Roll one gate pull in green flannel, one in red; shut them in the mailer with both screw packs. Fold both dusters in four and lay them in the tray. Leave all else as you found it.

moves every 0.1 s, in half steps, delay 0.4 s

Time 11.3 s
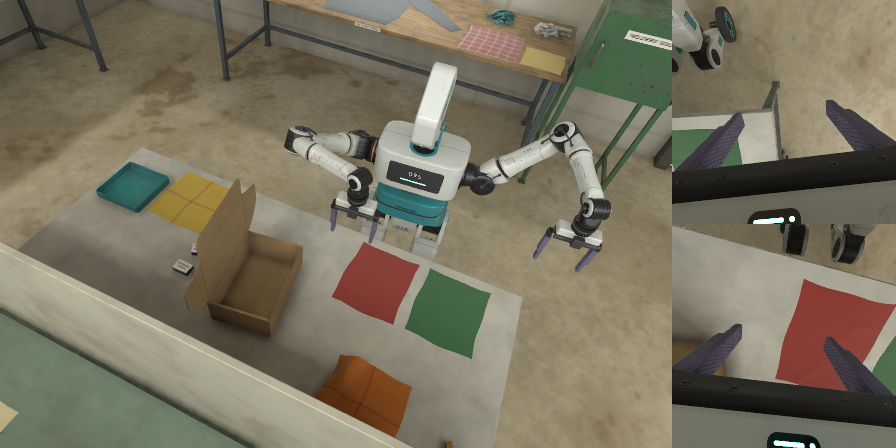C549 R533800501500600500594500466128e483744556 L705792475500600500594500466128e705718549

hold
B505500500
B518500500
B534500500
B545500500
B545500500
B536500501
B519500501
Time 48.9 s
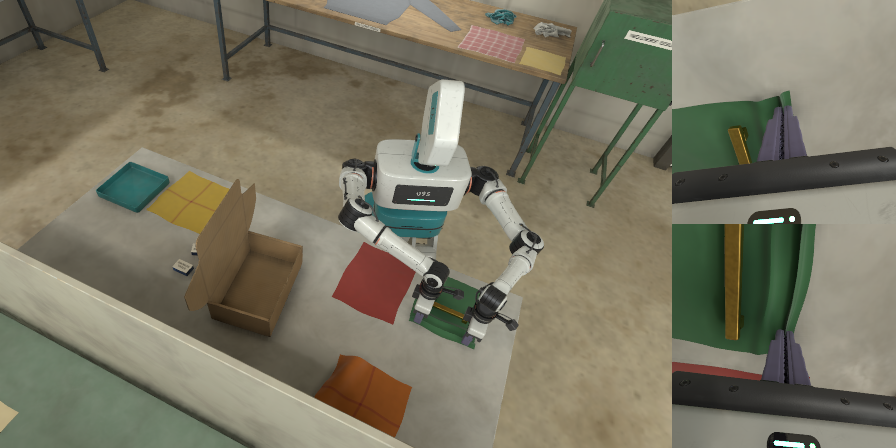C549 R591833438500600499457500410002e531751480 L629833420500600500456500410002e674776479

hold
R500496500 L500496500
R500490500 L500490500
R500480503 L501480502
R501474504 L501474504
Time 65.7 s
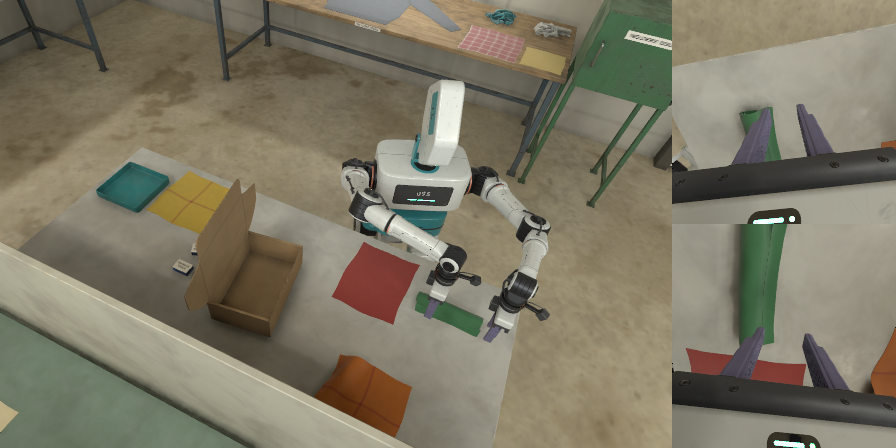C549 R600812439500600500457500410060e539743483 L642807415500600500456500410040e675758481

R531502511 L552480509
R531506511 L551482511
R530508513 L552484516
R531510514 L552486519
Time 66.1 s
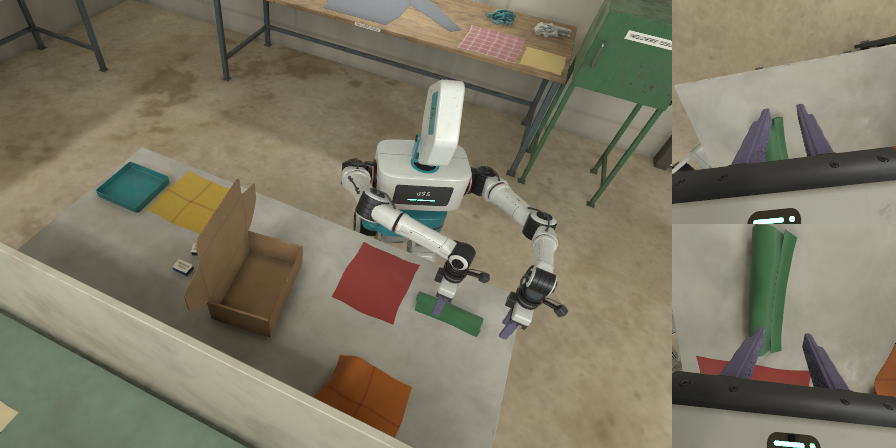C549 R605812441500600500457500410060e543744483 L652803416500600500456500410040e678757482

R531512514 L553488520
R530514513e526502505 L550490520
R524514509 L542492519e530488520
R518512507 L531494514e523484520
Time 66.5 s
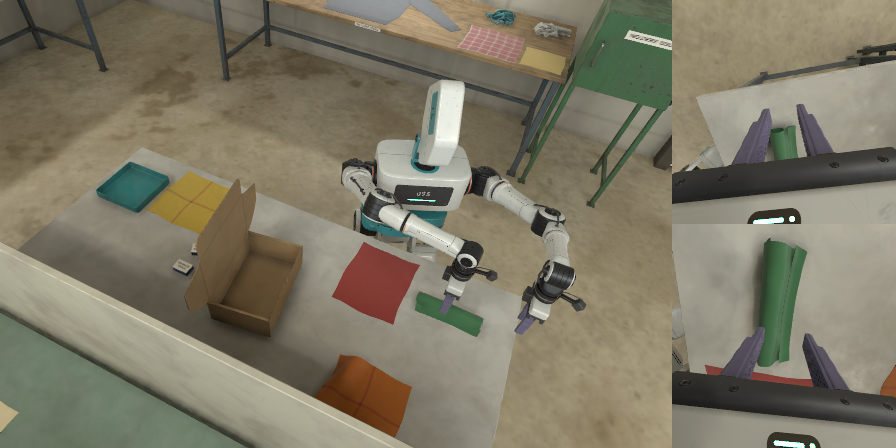C549 R613813444500600500457500410060e549745484 L664798419500600500456500410040e688755487

R511508504 L519498508
hold
L501500502
hold
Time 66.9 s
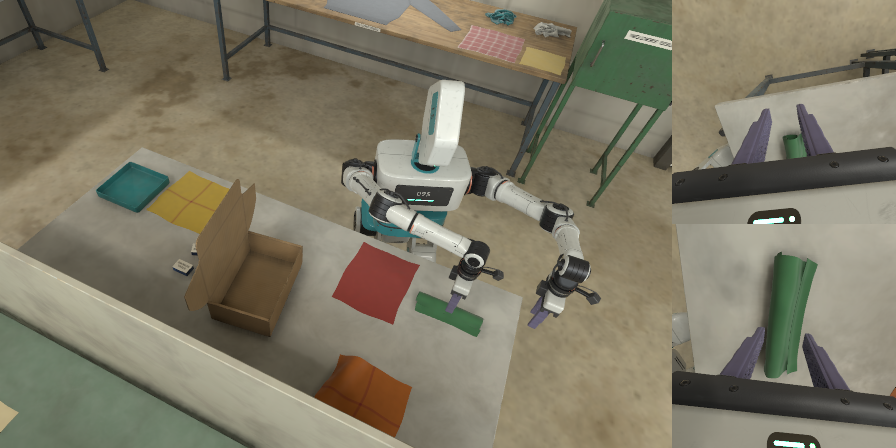C549 R618816446500600500457500410060e553745485 L673797423500600500456500410040e694754490

hold
R501508502500500500482
R502516506
R502520506
R502520503
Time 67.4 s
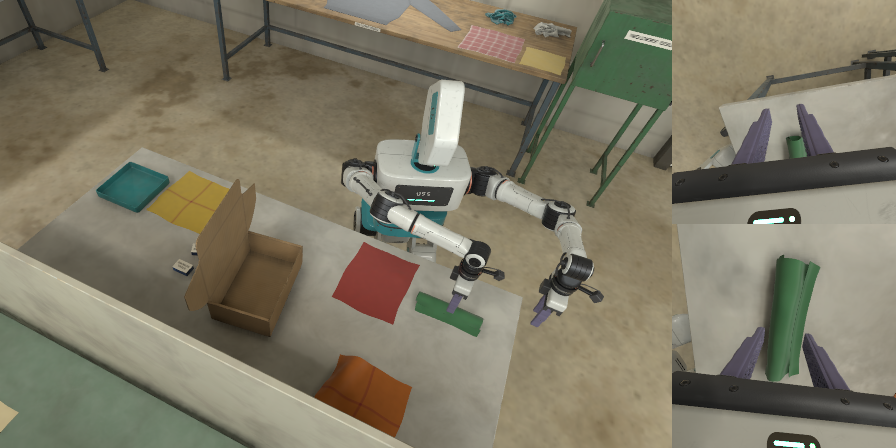C549 R619817446500600500457500410060e554746485 L674797424500600500456500410040e695753492

R501520502
R500518500
R500518500
R500518500
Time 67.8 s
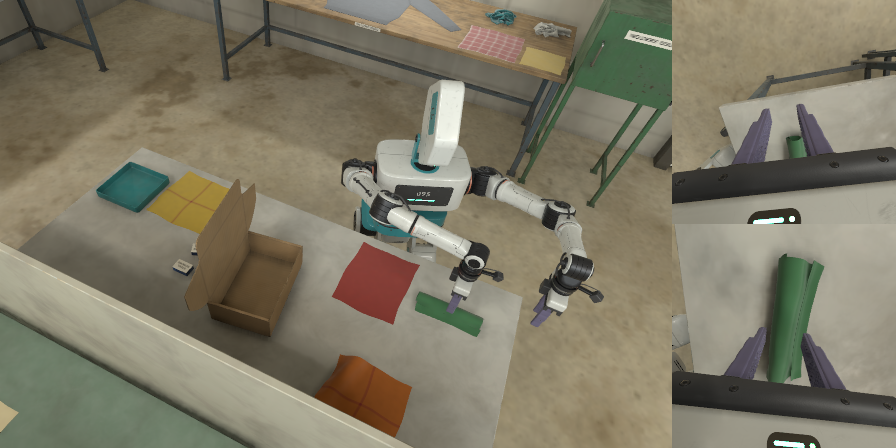C549 R619820447500600500457500410042e554747484 L674797424500600500456500410040e695753492

R500518500
R500520500
R500520500
R499518498
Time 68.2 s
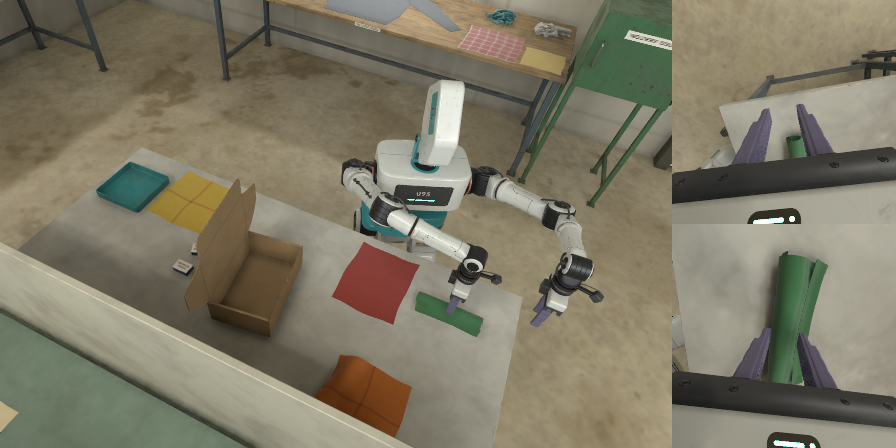C549 R619824447500600500457500410042e554749484 L674797424500600500456500410040e695753492

R498514497
R498510494
hold
hold
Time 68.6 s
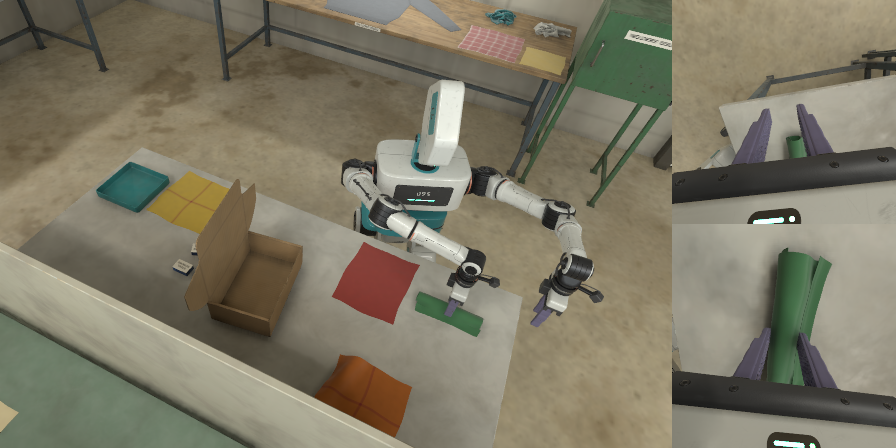C549 R619828447500600500457500410042e554750483 L674797424500600500456500410040e695753492

R500500500
hold
R499500498500500500492
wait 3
R500500500500500500492
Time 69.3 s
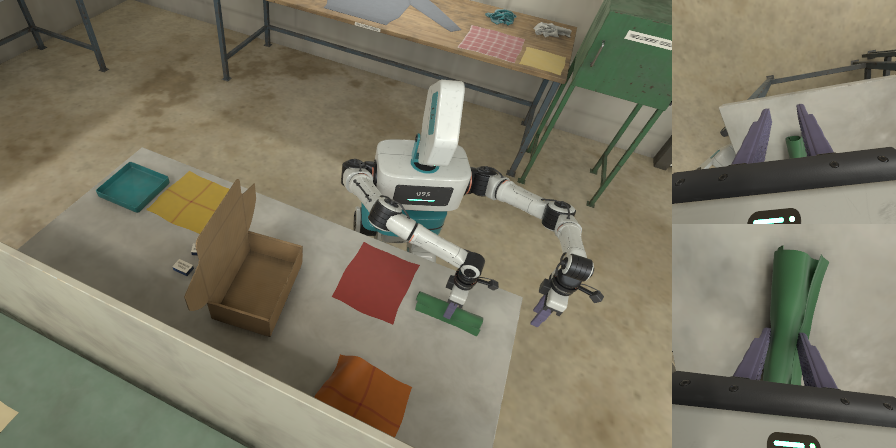C549 R619830446500600500457500410042e554751483 L674797424500600500456500410040e695753492

hold
R500500500500500500492
hold
R500502500500500500492
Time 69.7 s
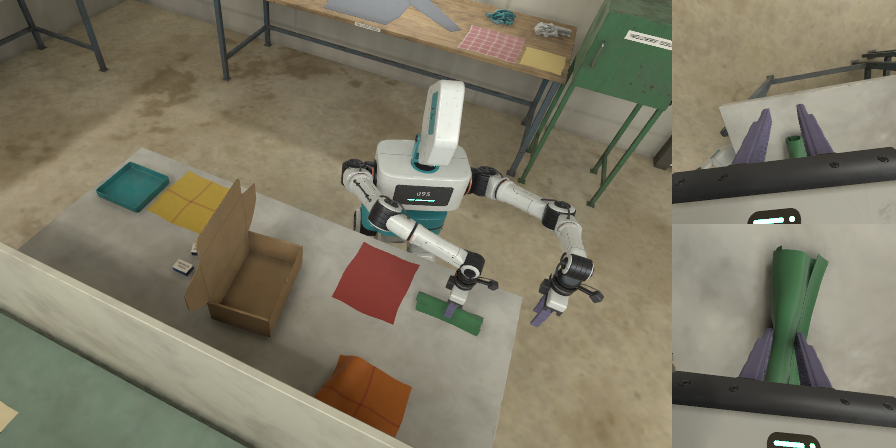C549 R619830446500600500457500410027e554751482 L674797424500600500456500410040e695753492

hold
hold
hold
hold
hold
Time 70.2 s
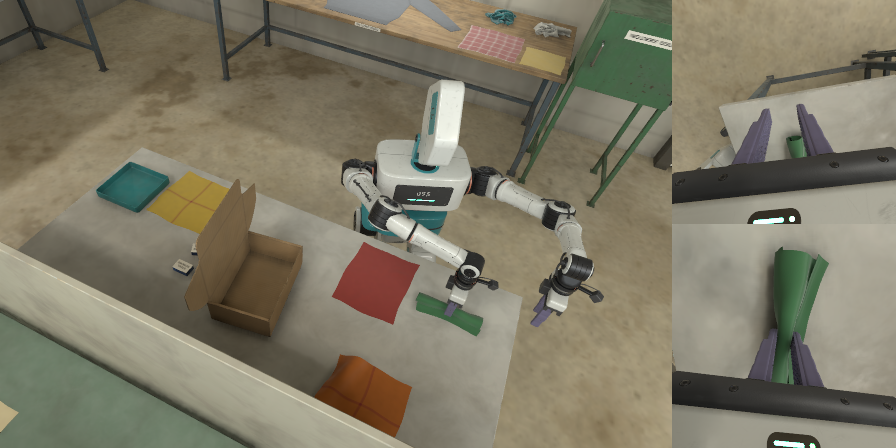C549 R619830446500600500457500410022e554751483 L674797424500600500456500410040e695753492

R500490500
R497476500
R497456500
R496440501
R491434502
R488436501
R486446501500506500500
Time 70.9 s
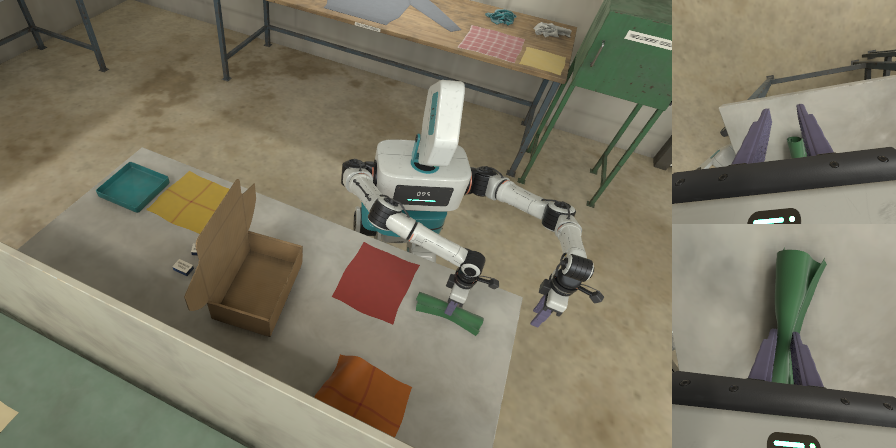C549 R618827446500600500457500410021e553751483 L674797423500600500456500410040e695753492

R483458500498510501500
R478464501501514502500
R474466502501516502500
R468468501500518500500
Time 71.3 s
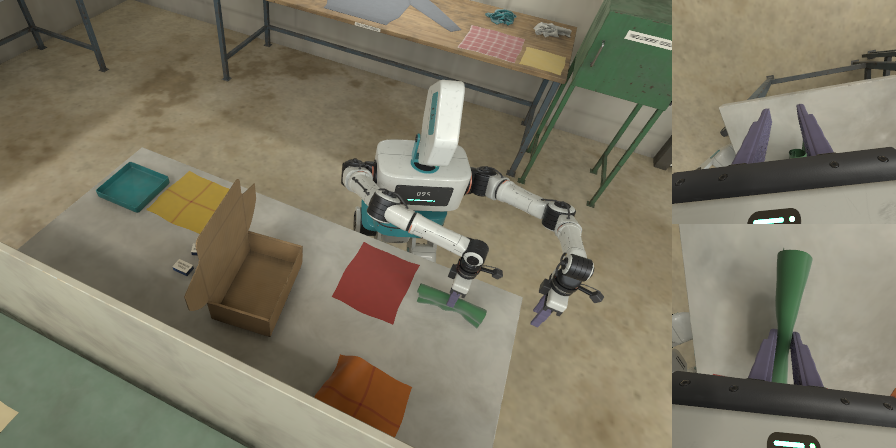C549 R617814446501600500456500410021e552745485 L674797424500600500456500410040e695753492

R462470503500518500500
R457470503500518500500 L500500500
R452470503500518500500e458472511
R447472503501518502500e457474513
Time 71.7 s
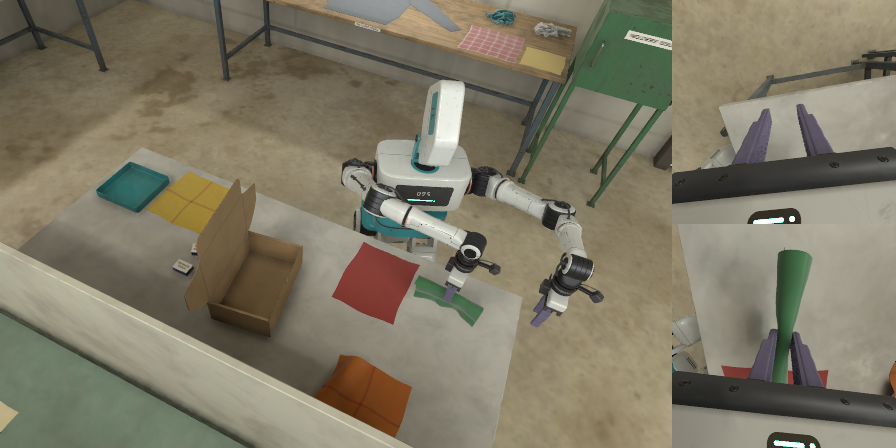C549 R611805447500600500445500416021e546739486 L674797424500600500456500410040e695753492

R442474503501516502500e451480512
R438478504501516502500e447484513
R432480503500518500500e442484516
R428480504500518500500e439484519
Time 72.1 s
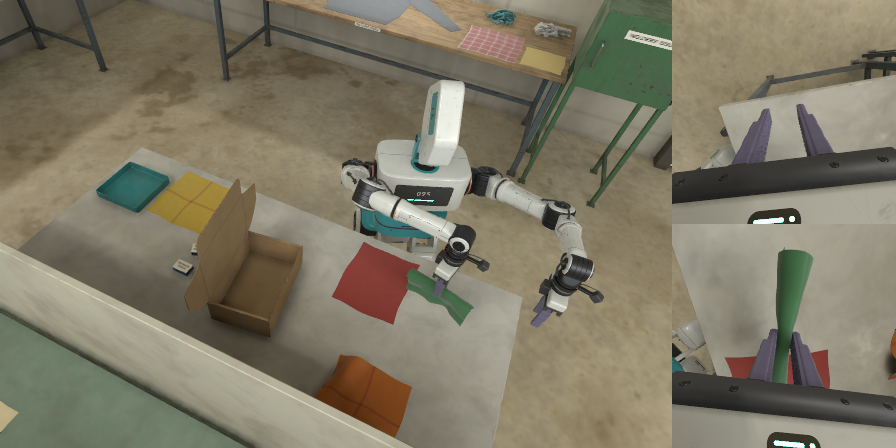C549 R602800447501600499436500424021e539735488 L674797423500600500456500410040e695753492

R424482505501518502500e439488519
R420484503501518502500e438490521
R417488503501516502500e435494524
R418490504500516500500e437498525
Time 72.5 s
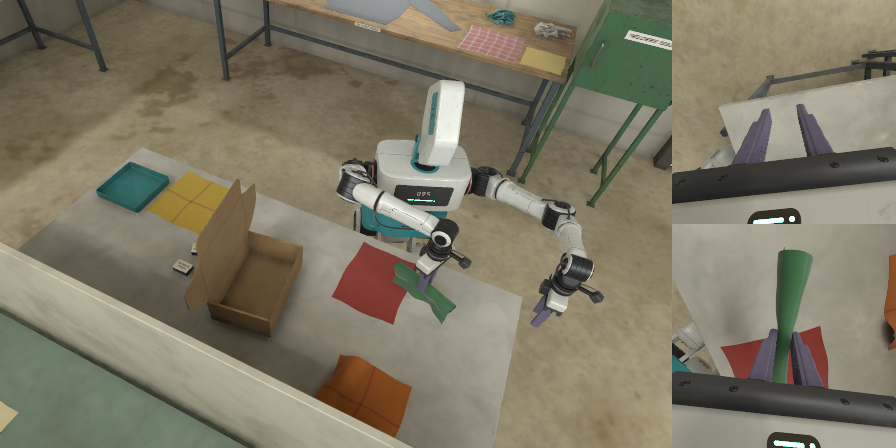C549 R586795448501600499425500434021e524730492 L674797423500600500456500410040e695753492

R424492505501516502500e444500525
R438494504501512502500e457502520
R457496503501508502500e471502515
R478498501e486500508
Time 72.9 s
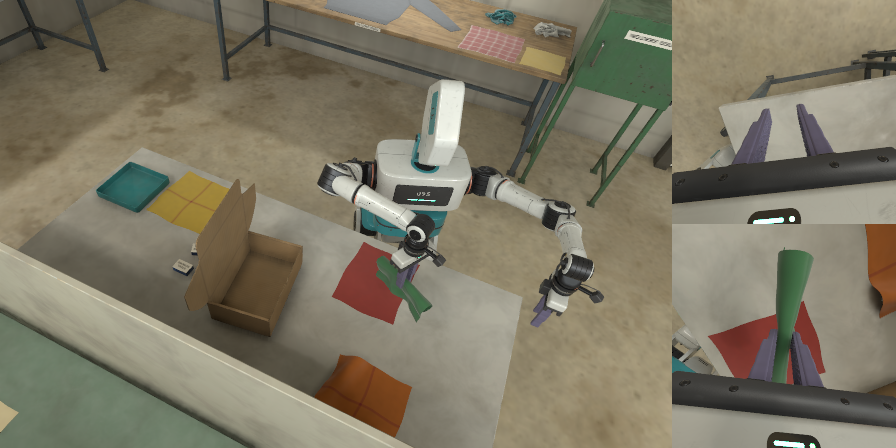C549 R570793448500600499418500443021e513729495 L674797423500600500456500410040e695753492

R493496500e497500502
hold
hold
hold
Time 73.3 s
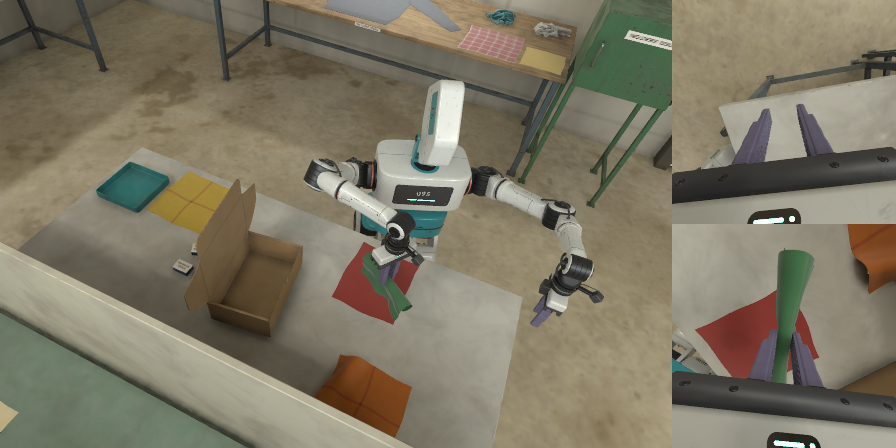C549 R558793449500600500414500450021e502730500 L674797423500600500456500410040e695753492

hold
hold
hold
hold
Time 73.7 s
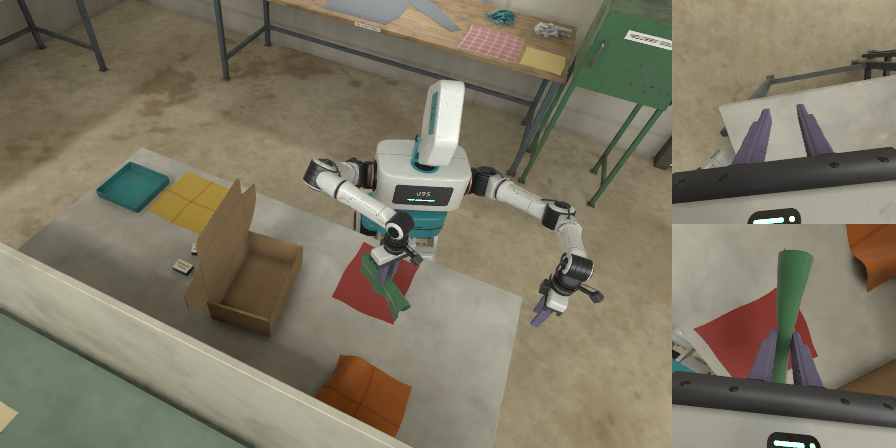C549 R558793449500600500414500450021e502730500 L674797423500600500456500410040e695753492

hold
hold
hold
hold
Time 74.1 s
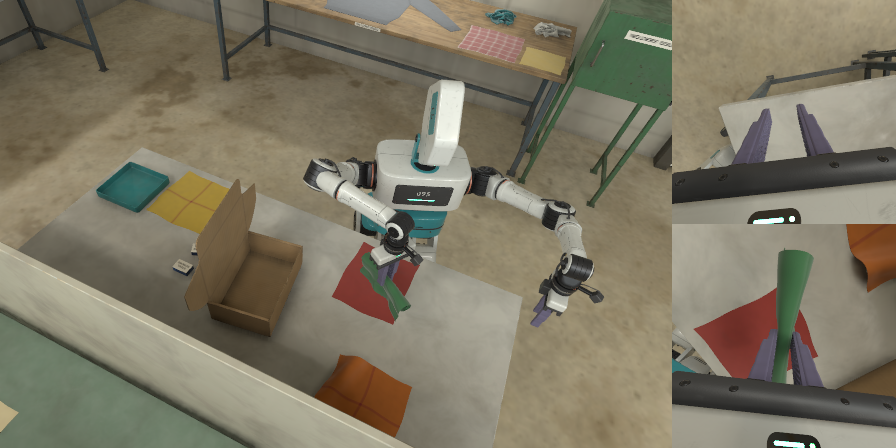C549 R558793449500600500414500450021e502730500 L674797423500600500456500410040e695753492

hold
R488496501500504500500
R474494499500508500500
R456490498500512500500
R444488499500516500500
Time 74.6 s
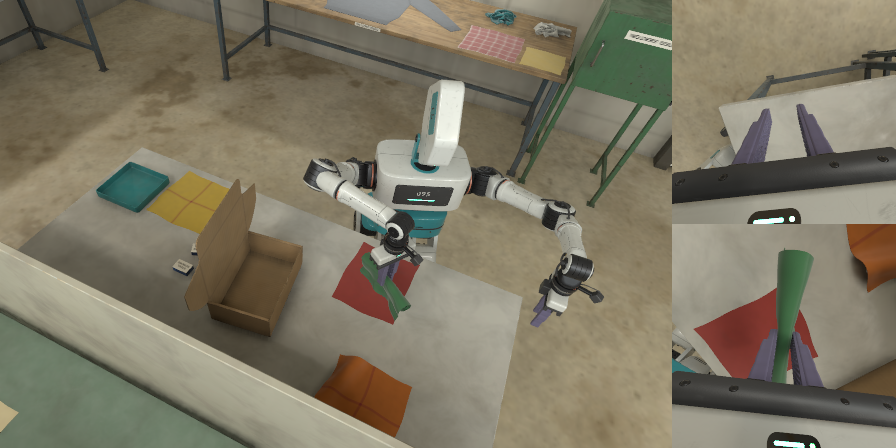C549 R558793449500600500414500450021e502730500 L674797423500600500456500410040e695753492

R434488499502518499500
R432490499502520499500e465502527
R430490500500520500500
R430490503500520503500
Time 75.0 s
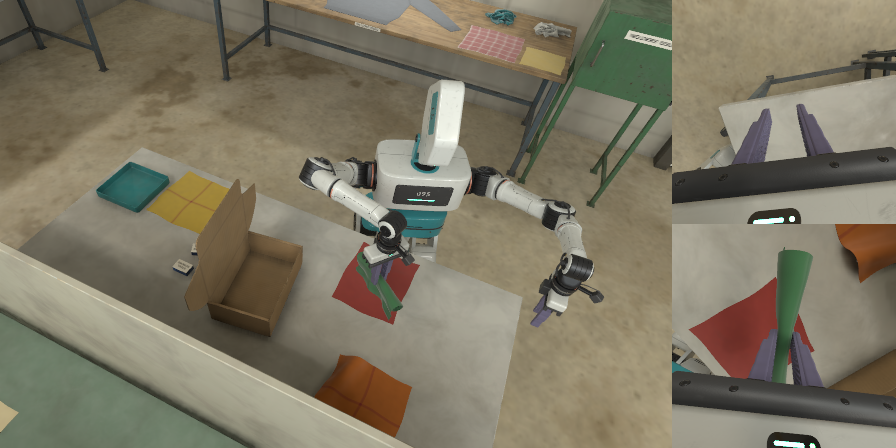C549 R549791449500600500410500457021e497730503 L674797423500600500456500410040e695753492

R430490503501520502500
R430490503500520500500
R430492503500520500500
R429492506501522502500
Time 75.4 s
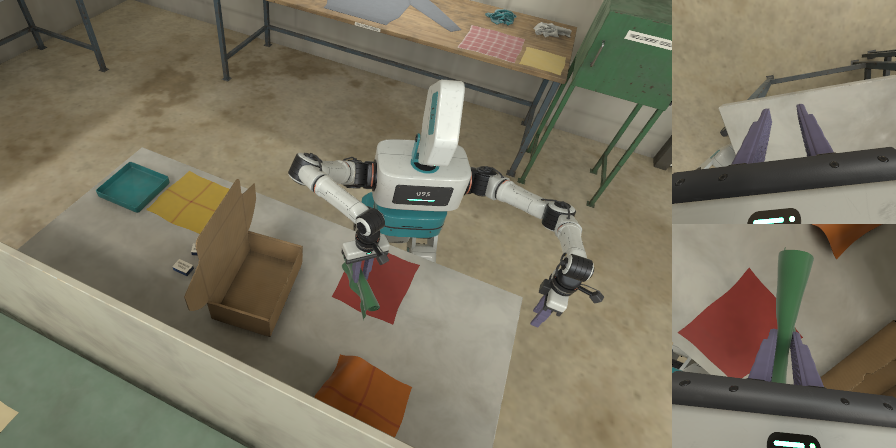C549 R534790449500600500404500471021e489732509 L674797423500600500456500410040e695753492

R430494508501522502500e475508527
R430494508500520500500e473510528
R430494508500520500500e475512527
R432496509500520500500e477512525
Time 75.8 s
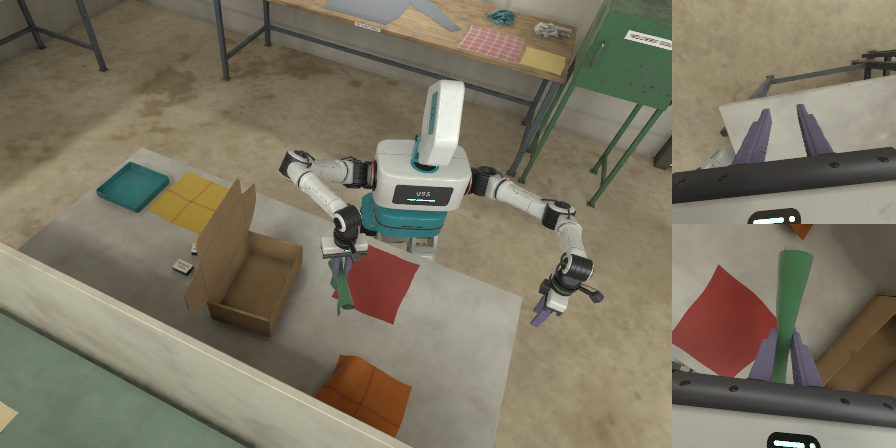C549 R518788450500600500401500487021e482735514 L674797423500600500456500410040e695753492

R430496510501520502500e478512524
R428496512501518502500e480514523
R427498513500516500500e478516524
R424498515500514500500e478518524
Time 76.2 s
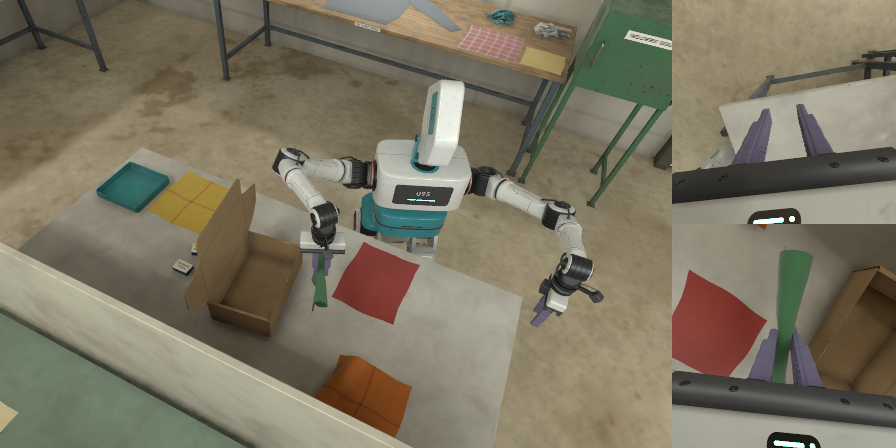C549 R503788451500600500400500502021e476737520 L674797423500600500456500410040e695753492

R424500515500512500500e480518523
R425500517501514502500e483516520
R429500516501514502500e486514518
R438502514500512500500e486520515
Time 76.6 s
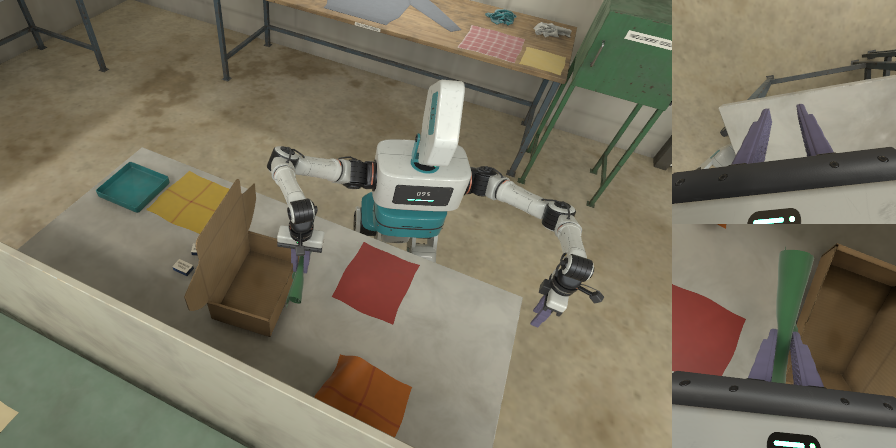C549 R489788454500600500401500514021e472740524 L674797423500600500456500410040e695753492

R450506513500510500500e486526511
R457514513501508502500
R463532511
R469550509
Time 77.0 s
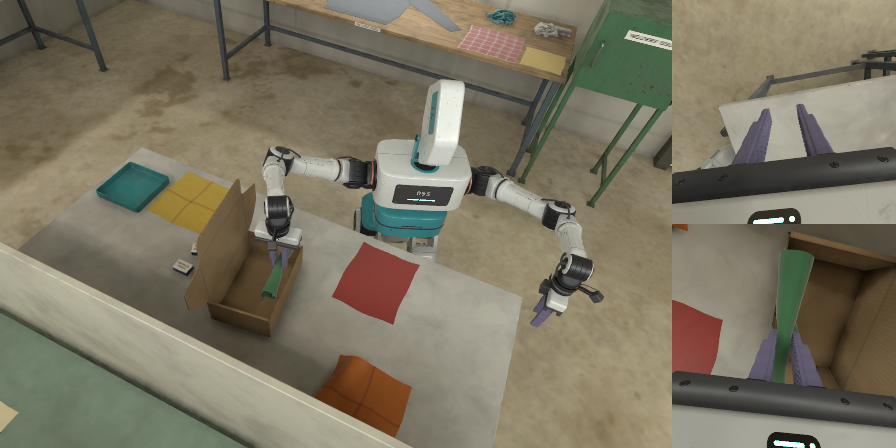C549 R473789457500600500403500524021e468744528 L674797423500600500456500410040e695753492

R475562507
R479566506
R488554504
R494538502
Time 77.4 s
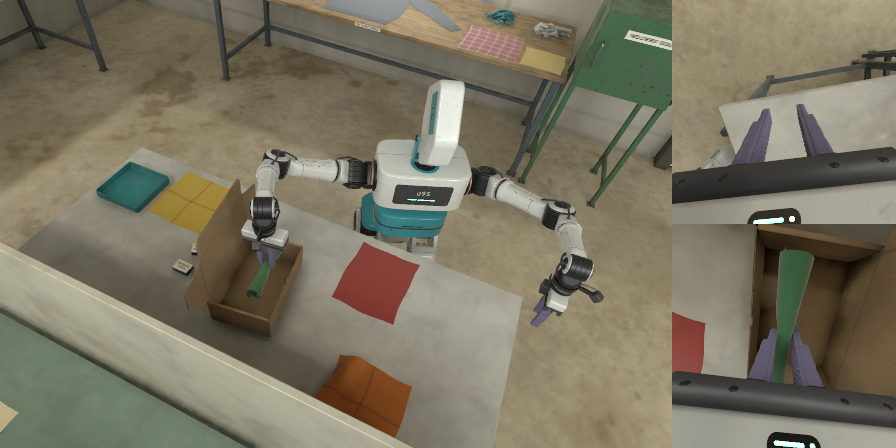C549 R463794459500600500404500528021e465749530 L674797423500600500456500410040e695753492

R498516501
hold
hold
R500496500499500498500
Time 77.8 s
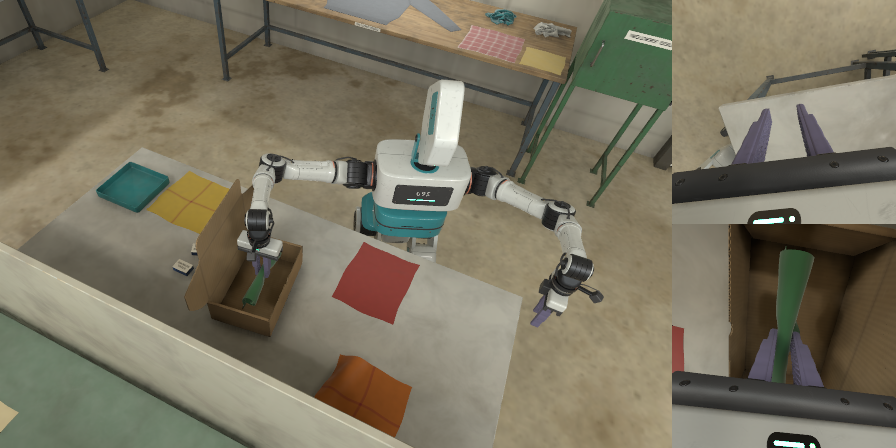C549 R459809460500600500404500528021e461757534 L674797423500600500456500410040e695753492

hold
hold
hold
hold
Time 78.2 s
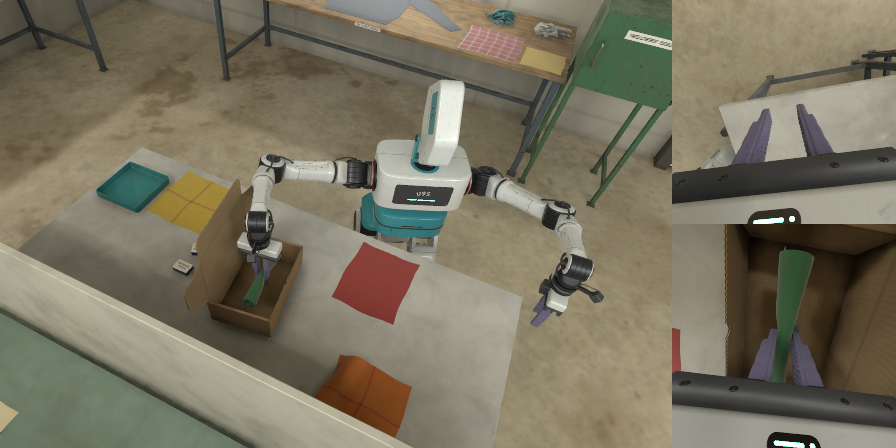C549 R459809461500600500404500528021e461758534 L674797423500600500456500410040e695753492

hold
R501498502
L500498500
R500498500e499502498 L500492500e499492498
Re497496500 L500486500e499486498
Re497488502 L501482502e500480500
Re498484504 L501478502e500476500
Re496480505 L500470500e500470500
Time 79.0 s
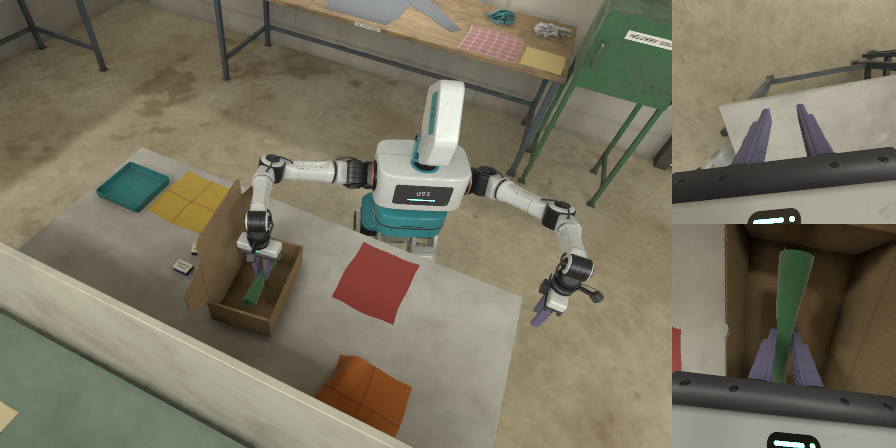C549 R459809461500600500404500528021e461758534 L674796423500600500456500410040e695753492

Re496476505 L500466500e499466498
R500500500e496476505 L500464500e499464498
Re495476504 L501462502e499462498
Re497474502 L501460502e499462498
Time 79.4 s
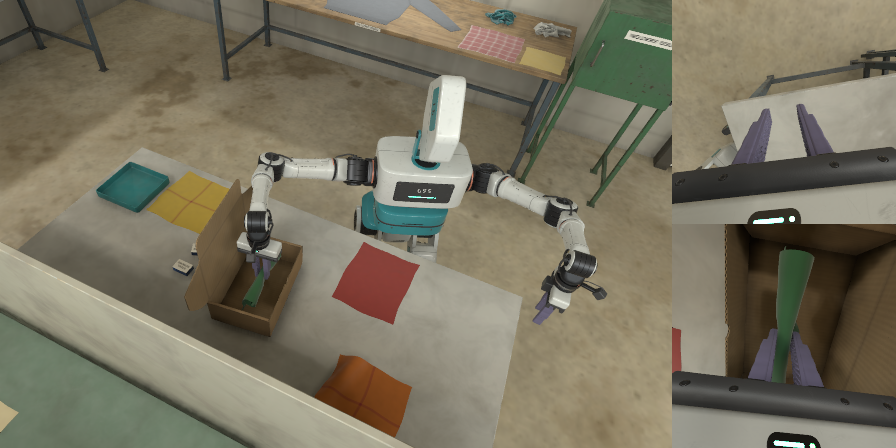C549 R459809460500600500404500528021e460756534 L674792424500600500456500410040e695749492

Re497474502 L501458502e497462500
Re497476502 L500458500e496462498
Re497474502 L500462500e498462497
Re498470501 L500464500e499462498
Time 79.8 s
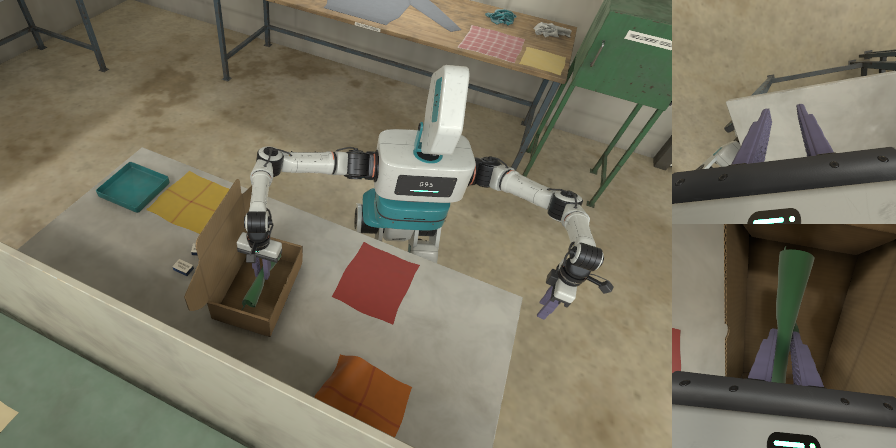C549 R459810460500600500404500528021e460751535 L674783424500600500456500410040e695741492

Re498470501 L502466499e499464498
Re498472501 L500466500e499466498
R500496500e498474501 L500468500e502468499
Re499470498 L500472500e504468499
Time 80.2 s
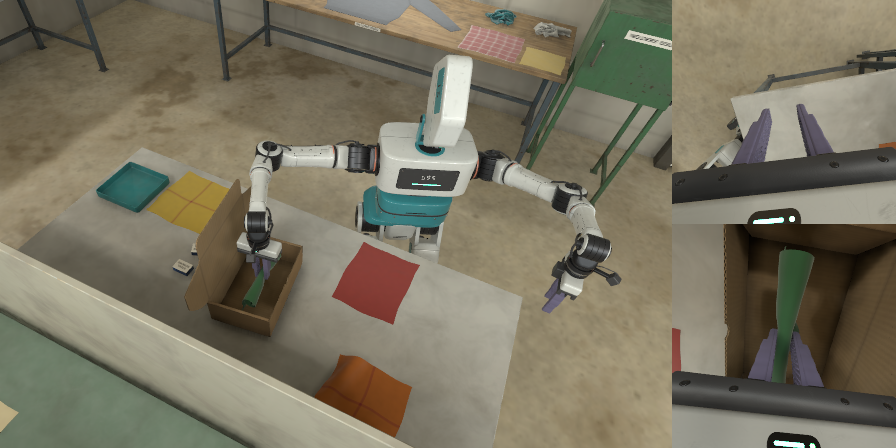C549 R459810461500600500404500528021e459745536 L674774424500600500456500410040e695733492

R501494502e500470500 L501478502e506472501
R501496502e500480500 L501486502e503480500
Re500492500 L501490502e502490499
R500496500 Le500492500
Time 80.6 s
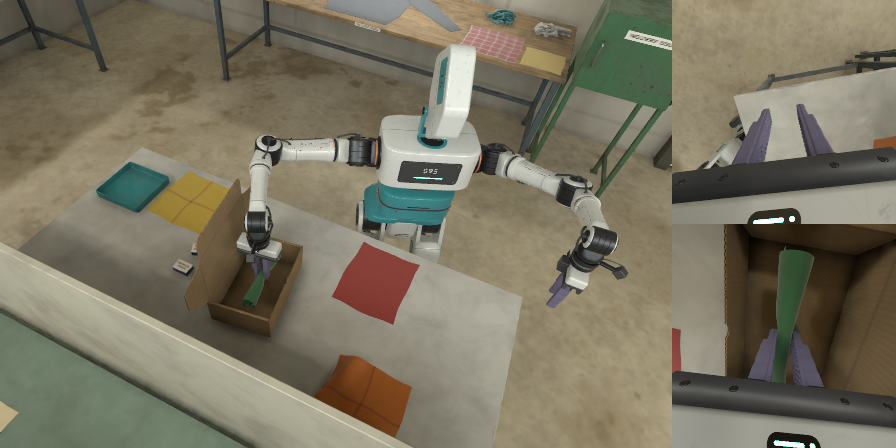C549 R459809460501600500404500528021e459737536 L674766423500600500456500410040e695724492

hold
hold
hold
hold
